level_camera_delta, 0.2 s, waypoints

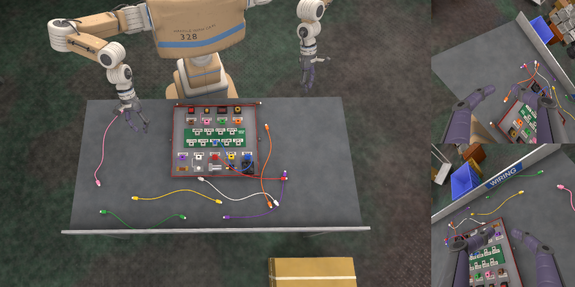R -301 1153 475, 18 81 -56, -86 40 31, 28, tips 0 -22 146, 0 22 146. L 375 1155 662, 14 80 -58, -58 -41 -71, 27, tips 0 22 146, 0 -22 146. Base. Camera 1437, 0 94 34, 100 0 0

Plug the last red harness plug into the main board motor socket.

R500499501500500500501t500499499i500500500 L500500501500500500499t500500500i500500500 B523499572
